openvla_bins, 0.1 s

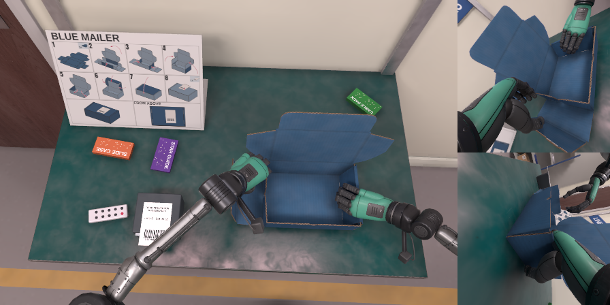R 342 132 1083, -11 -23 97, -99 -7 -13, 30, tips 15 24 124, 21 70 126, 4 69 125, -13 70 122, -28 72 109. L 60 74 974, -3 24 97, -74 65 -19, 46, tips 15 -16 124, 21 -76 126, 4 -77 125, -12 -77 122, -27 -79 109. Base. Camera 1848, 0 -40 -91

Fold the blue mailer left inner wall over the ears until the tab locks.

128 128 128 128 128 128 79 128 128 128 128 128 128 128 128 128 128 128 128 128 128 128 119 126 126 132 136 148 103 128 129 128 128 128 128 128 128 128 128 128 128 128 128 128 128 128 128
